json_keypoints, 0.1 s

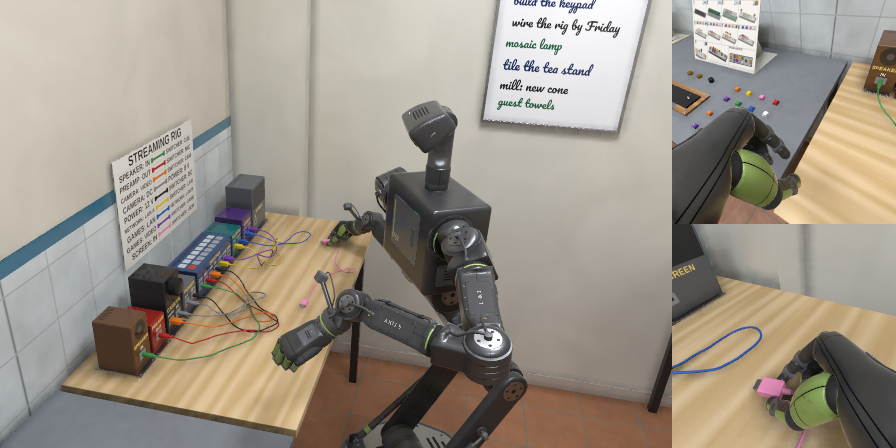R 95 -655 813, 67 -14 -73, -21 -98 -1, 8, tips 17 30 125, 16 61 125, 7 45 63, -10 43 56, -22 42 51. L 473 217 981, 16 -46 -87, -95 -31 -1, 10, tips 15 -29 124, 15 -65 126, 6 -43 74, -10 -40 66, -21 -39 59. Base. Camera 723 1289 1826, -29 -86 -42, -95 30 4
{"right": {"points": [14.8, -638.9, 901.2, 97.8, -641.4, 813.4, 92.0, -668.8, 813.2], "thumb": [16.9, 29.8, 124.7], "index": [15.7, 60.6, 125.4], "middle": [6.6, 45.0, 62.5], "ring": [-9.9, 43.3, 55.7], "little": [-21.7, 41.6, 51.0]}, "left": {"points": [453.8, 271.9, 1086.1, 458.4, 211.9, 981.2, 487.1, 221.2, 981.5], "thumb": [15.1, -28.9, 124.0], "index": [15.3, -64.8, 125.9], "middle": [6.1, -43.4, 73.9], "ring": [-9.9, -40.3, 65.9], "little": [-21.5, -38.7, 59.3]}, "base": [0.0, 0.0, 0.000]}

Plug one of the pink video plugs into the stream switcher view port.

{"right": {"points": [15.4, -638.5, 899.1, 97.3, -644.2, 811.0, 93.2, -663.8, 810.8], "thumb": [18.0, 48.8, 118.2], "index": [18.8, 42.1, 117.9], "middle": [6.6, 45.1, 62.6], "ring": [-10.0, 43.5, 55.4], "little": [-21.4, 41.6, 51.0]}, "left": {"points": [454.0, 271.7, 1086.2, 458.6, 211.8, 981.3, 487.0, 221.0, 981.5], "thumb": [14.4, -29.5, 124.0], "index": [15.1, -64.5, 125.9], "middle": [5.9, -42.8, 73.4], "ring": [-9.9, -40.3, 65.1], "little": [-21.3, -38.6, 59.2]}, "base": [-0.1, -0.1, 0.000]}
